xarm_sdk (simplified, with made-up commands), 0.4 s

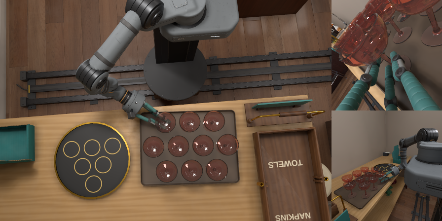R 445 -109 893, 55 77 -33, 82 -58 1, 26. Base. Camera 617 -128 2253, -17 2 -99, 8 100 1
arm.set_servo_cartesian([445.1, -109.1, 892.7, 178.5, -70.9, 56.3])
arm.set_gripper_position(170)
base.move(0.0, 0.0, 0.0)

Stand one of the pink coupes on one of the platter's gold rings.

arm.set_servo_cartesian([445.5, -108.1, 892.0, 178.5, -70.9, 56.1])
arm.set_gripper_position(0)
base.move(0.0, 0.1, 0.0)
